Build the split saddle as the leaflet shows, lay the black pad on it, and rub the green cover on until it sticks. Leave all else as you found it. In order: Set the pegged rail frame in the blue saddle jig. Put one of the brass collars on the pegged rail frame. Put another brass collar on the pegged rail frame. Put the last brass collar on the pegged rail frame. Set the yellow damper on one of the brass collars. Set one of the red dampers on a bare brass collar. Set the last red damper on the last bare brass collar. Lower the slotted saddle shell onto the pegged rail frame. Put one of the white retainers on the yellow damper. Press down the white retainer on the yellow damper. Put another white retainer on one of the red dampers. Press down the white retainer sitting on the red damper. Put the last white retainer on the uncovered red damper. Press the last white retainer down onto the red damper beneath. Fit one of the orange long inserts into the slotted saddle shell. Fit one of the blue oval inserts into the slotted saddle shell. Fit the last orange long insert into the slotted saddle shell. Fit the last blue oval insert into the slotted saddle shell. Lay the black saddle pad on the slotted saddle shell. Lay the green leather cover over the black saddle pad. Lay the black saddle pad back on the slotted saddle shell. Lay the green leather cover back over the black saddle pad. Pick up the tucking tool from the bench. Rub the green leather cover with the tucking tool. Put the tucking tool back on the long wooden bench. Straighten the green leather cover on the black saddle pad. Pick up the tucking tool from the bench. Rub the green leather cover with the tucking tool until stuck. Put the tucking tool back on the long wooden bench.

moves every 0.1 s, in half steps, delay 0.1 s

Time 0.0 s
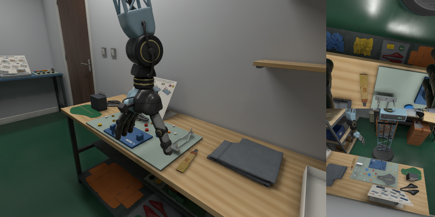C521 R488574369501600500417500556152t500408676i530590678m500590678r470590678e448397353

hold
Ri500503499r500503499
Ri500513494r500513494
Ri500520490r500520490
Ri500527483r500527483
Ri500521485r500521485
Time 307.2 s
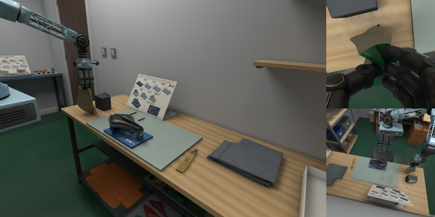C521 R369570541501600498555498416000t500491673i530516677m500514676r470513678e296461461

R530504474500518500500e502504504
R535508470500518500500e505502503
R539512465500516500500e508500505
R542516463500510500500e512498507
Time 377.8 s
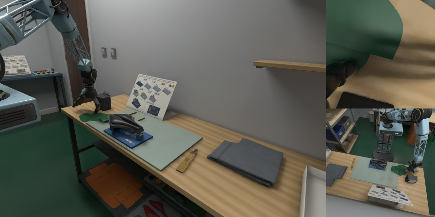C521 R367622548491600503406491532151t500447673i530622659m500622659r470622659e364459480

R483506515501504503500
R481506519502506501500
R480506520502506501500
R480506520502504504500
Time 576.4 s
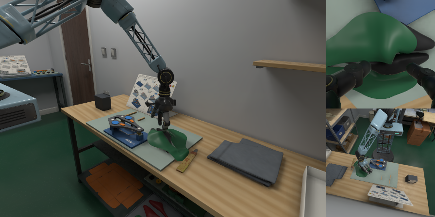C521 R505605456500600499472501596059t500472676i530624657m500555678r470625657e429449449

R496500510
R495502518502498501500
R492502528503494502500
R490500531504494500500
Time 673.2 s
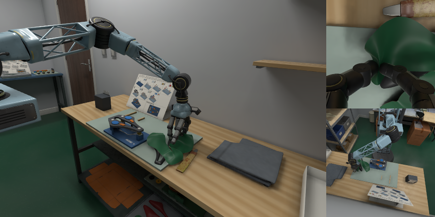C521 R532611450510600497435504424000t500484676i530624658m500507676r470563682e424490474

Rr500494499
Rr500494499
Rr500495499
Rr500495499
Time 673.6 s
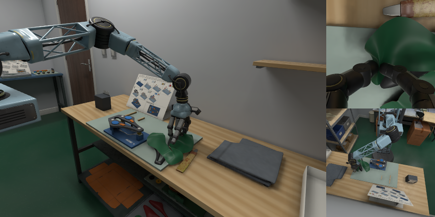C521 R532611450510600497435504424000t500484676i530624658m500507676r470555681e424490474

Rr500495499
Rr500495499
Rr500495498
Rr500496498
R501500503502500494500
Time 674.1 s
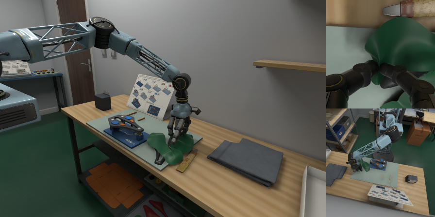C521 R532611450510600497435504424000t500484676i530624658m500507676r470548679e424490474

R501502503504500486500
R498500503505498477500
R493496503505496473500e456476517
R490494501505496473500
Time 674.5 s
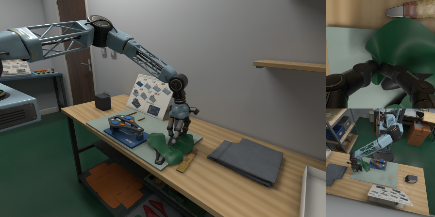C521 R533611451521598500437514424000t500484676i530624658m500507676r470547678e418487476

R488498500504496474500
R494500498502498482500
hold
hold
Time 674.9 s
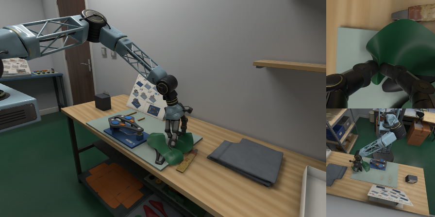C521 R531610451536593504442525423000t500484676i530624658m500507676r470546678e413483477

R500502500
hold
hold
R500500500501498498500
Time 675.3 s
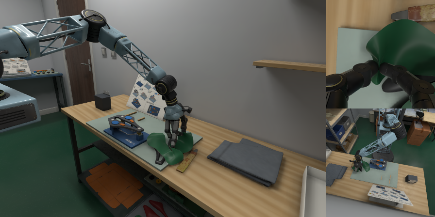C521 R531611451536593503442525423000t500484676i530624658m500507676r470546678e413483478

hold
R498502499503498495500
R498504499504498490500
R496504500504498490500
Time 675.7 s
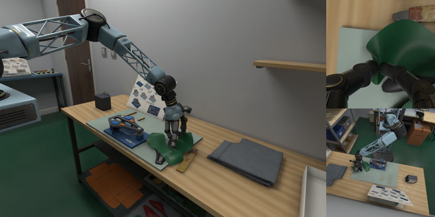C521 R531610451539592505444528422000t500484676i530624658m500507676r470546678e413482477

R497504501504498490500
hold
hold
hold
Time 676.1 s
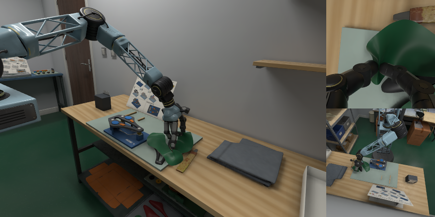C521 R530610450541591507445531422000t500484676i530624658m500507676r470545677e412481477

Rr500512501
hold
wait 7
R506504506
R507504511
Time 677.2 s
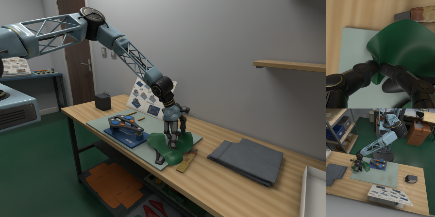C521 R530610451542591507445531422000t500484676i530624658m500507676r470547677e412481477

R506506509
R504506505
hold
hold
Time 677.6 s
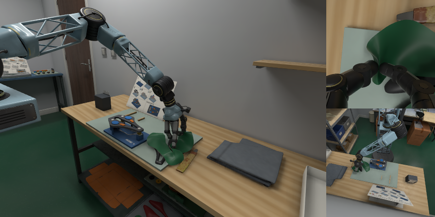C521 R531610452541591507445530422000t500484676i530624658m500507676r470552677e412481477

hold
Rr500503501
Rr500512501
hold
Rr500512500
Rr500512500
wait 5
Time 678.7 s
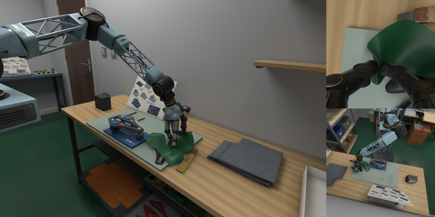C521 R532610452541591507445531422000t500484676i530624658m500507676r470555678e412481477

R505504508
R509502513
hold
R502504504r500507501
hold
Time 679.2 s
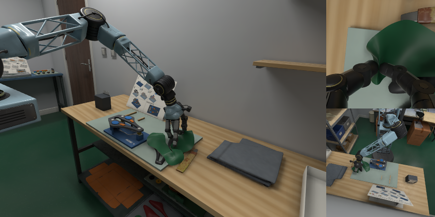C521 R532609454541591507445530422000t500484676i530624658m500507676r470560678e413481477

hold
R502506501r500506500
hold
R502504501500500500500
R503502499501502503500
R504498498500502507500
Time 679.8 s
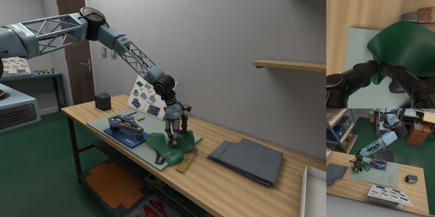C521 R533609454540591506445530422000t500484676i530624658m500507676r470561678e413481477

R503492495497504512500
R503484492496504517500
R503480492496504521500
R502478489497504524500
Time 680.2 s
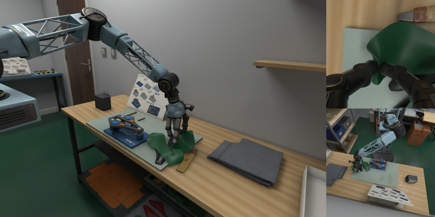C521 R533607453531595503440522423000t500484676i530624658m500507676r470566678e417481475

R501478487496504528500
R500480486496502528500
R500482486496502528500
R500486486495502523500
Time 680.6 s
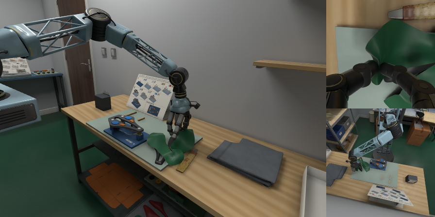C521 R532603450512599500435508424000t500484676i530624658m500507676r470566678e424482471

R500488488495500518500
R498492492495500516500
R497494493496500514500
R499496494497500508500
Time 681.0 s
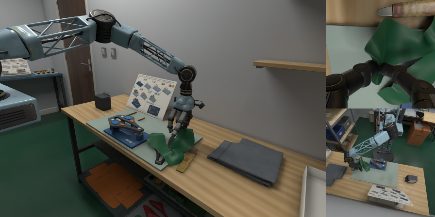C521 R532601448498600496434496425000t500484677i530624658m500507676r470566678e429484469

hold
R500500500499500502500
hold
hold
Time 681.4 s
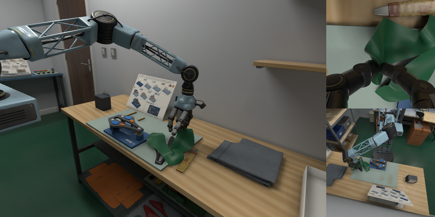C521 R532600447496600495435493425000t500484677i530624658m500507676r470566678e430485468

Rr500506501
Rr500509500
Rr500517496
Rr500517496
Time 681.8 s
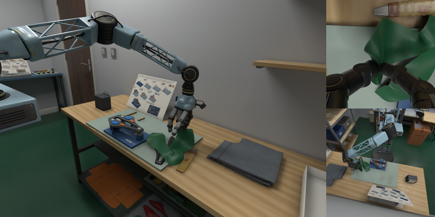C521 R532600447496600495434493425000t500484677i530624658m500507676r470574678e430485468

Rr500516495
Rr500516494
Rr500515494
hold
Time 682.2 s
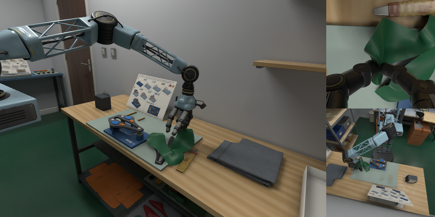C521 R532600447496600495434493425000t500484677i530624658m500507676r470594672e430485468

Rr500508497
Rr500507497
Rr500506498
Rr500506498
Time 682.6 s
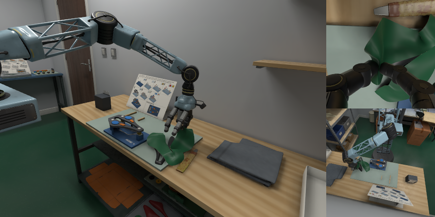C521 R532600447496600495434493425000t500484677i530624658m500507676r470606668e430485468

Rr500506498
R499496497r500506497
R499490494499502502500r500507496
R500486493496502502500r500507495
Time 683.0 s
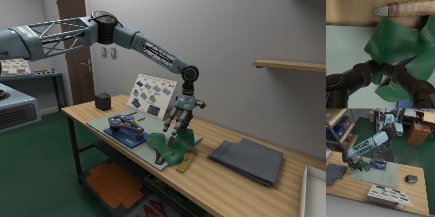C521 R532599447495600495434493425000t500484677i530624658m500507676r470615664e430484468

R501484491495502504500r500507496e502506501
R500482486495502504500r500506496e503504499
R498478480494504506500r500506495e504502498
R494478475494506506500
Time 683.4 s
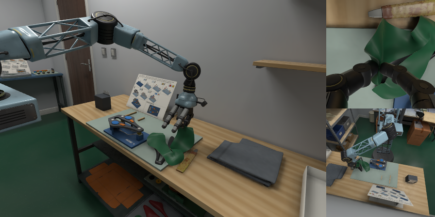C521 R531595444492599491433488427000t500484677i530624658m500507676r470623659e430485468

R492480471494506506500r500504496
R493490467495506504500r500504496
R493502467498506503500
R494518475r500504496
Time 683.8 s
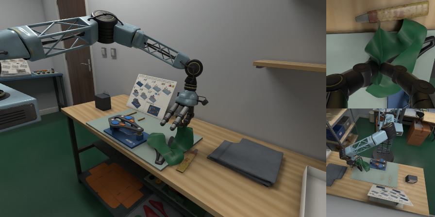C521 R530593437489599489430484430000t500484677i530624658m500507676r470624658e431484467

R497530486499502502500
R502534497500502500500
R506532506501502498500
R506526509502500497500
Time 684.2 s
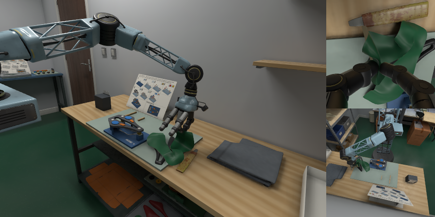C521 R530600436488599489429484432000t500484677i530624658m500507676r470624657e433487467

R505520510502500497500
R506516509e501512503
R508514510502500497500e500514504
hold
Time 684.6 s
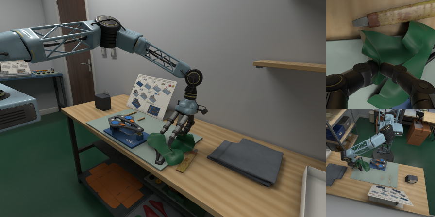C521 R532604438490599490429486431000t500484677i530624658m500507676r470624657e434490467

R501502503
R500500500
hold
hold
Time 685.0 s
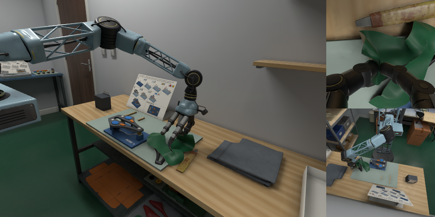C521 R532604438491599491429487431000t500484677i530624658m500507676r470624657e434490467

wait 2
R504502505
R506504509
R509506513500498500500
R511508516
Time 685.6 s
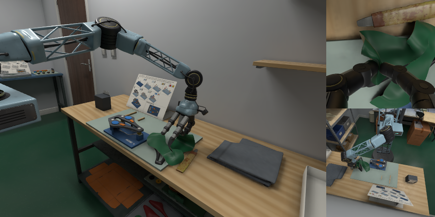C521 R533605440491599490429487431000t500484677i530624658m500507676r470624657e434491467

R513510520500498500500
R515514521500498500500
R516518524
R516522527502498501500
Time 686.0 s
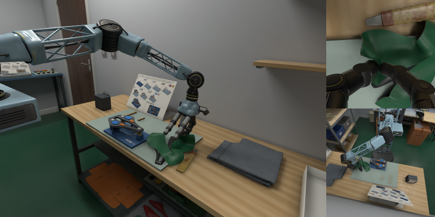C521 R536607444491599490430486430000t500484677i530624658m500507676r470624657e436495466

R515526529502496501500
R516526527501496498500
R513524520501496498500
R509520513
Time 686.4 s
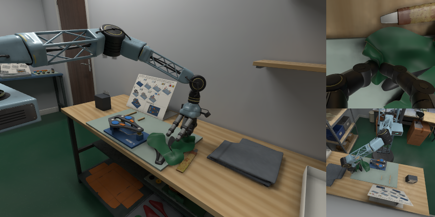C521 R539613450491599490432486428000t500484677i530624658m500507676r470624657e439500465

R504516505e501520503
R499514502e497516505
R496512500e498508503
R498508496e500500500
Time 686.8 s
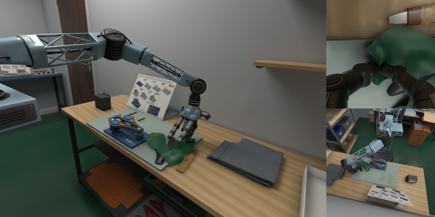C521 R540617451491599490432487428000t500484677i530624658m500507676r470624657e439503466

R498504496
hold
hold
hold
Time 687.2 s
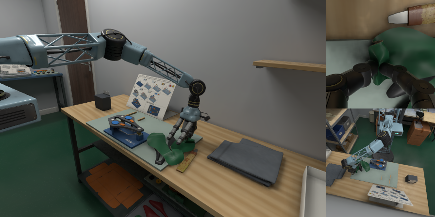C521 R539617451491599491432487428000t500484677i530624658m500507676r470624657e439503466

Rt500487500m500510502
Rm500509501
Rm500509501
Rm500510501
Rt500497499m500510501
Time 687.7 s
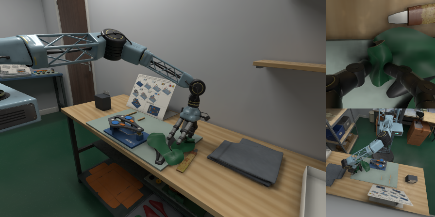C521 R539617450491599491432487428021t500472677i530624658m500517677r470624657e439503466

Rm500511501
Rm500511501
Rm500511501
Rm500511500
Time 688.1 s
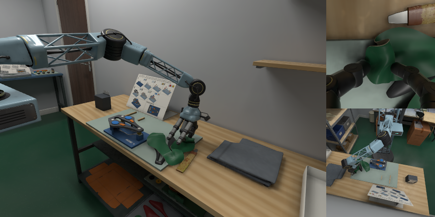C521 R539617450491599491432487428036t500471676i530624658m500530678r470625657e439503466

Rm500508500
hold
hold
hold
R502490501497500501500
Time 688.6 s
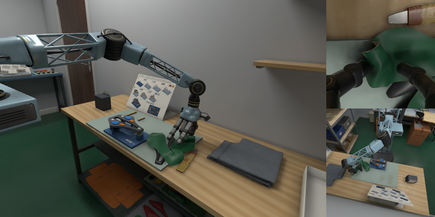C521 R539617450491599491432487428044t500471676i530624658m500538678r470625657e439503466

R503478502496500502500
R505470503495500504500
R504470500494502506500
R502470497493504507500
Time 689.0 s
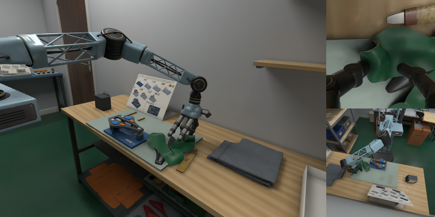C521 R540612451488598487432482429044t500471676i530624658m500538678r470625657e440502465

R501468491492504509500
R500468481491508511500
R499472471488514511500
R496480457486518515500
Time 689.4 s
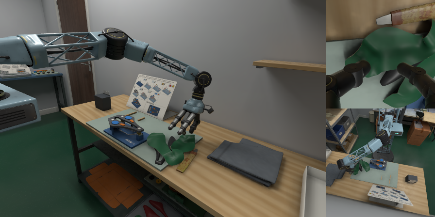C521 R540605447480596481429473435044t500471676i530624658m500538678r470625657e443502462

R494486449485520519500
R496492443486522522500
R497496441486524522500e552540452
R499502442486524522500
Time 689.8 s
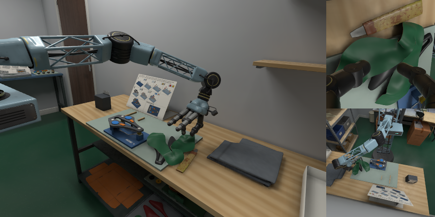C521 R538603435463590476425456451044t500471676i530624658m500538678r470625657e453508454

R498506447487522520500
R497512453491520518500
R494518461495518516500
R492522469494514513500
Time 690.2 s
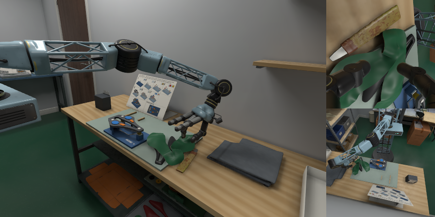C521 R537605425448582476425443466044t500471676i530624658m500538678r470625657e462516443

R490524475496512510500
R490524482497508508500
R489522484498508506500
R490520489500506504500
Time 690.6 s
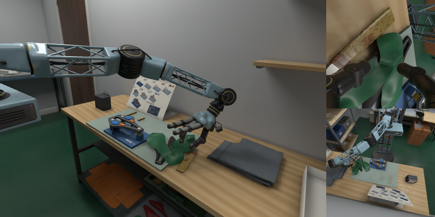C521 R535610420441578478427437473044t500471676i530624658m500538678r470625657e465520438

R489516491500506504500
R494510494
hold
R500500500
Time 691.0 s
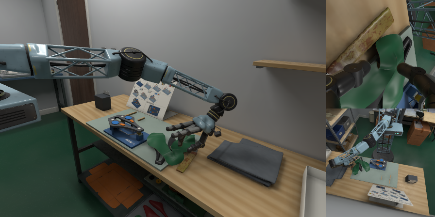C521 R534612419439577479427436475044t500471676i530624658m500538678r470625657e466522437

hold
hold
R496502500
R491506499
R488508497
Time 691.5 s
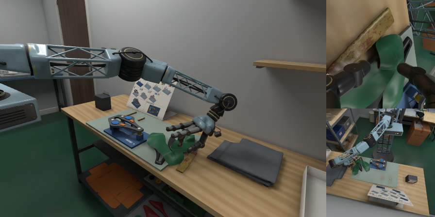C521 R533613419439577479427436475044t500471676i530624658m500538678r470625657e465522438

R486510496
R481510497
R476512497
R477510492
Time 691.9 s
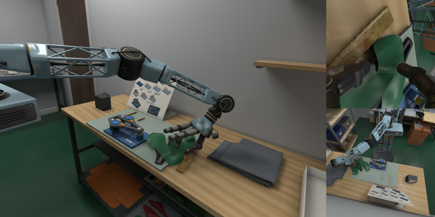C521 R529615418439577480427436475044t500471676i530624658m500538678r470625657e463521442

R477506488e483498523
R480502487e485496524
R482498487e488496516
R488492485
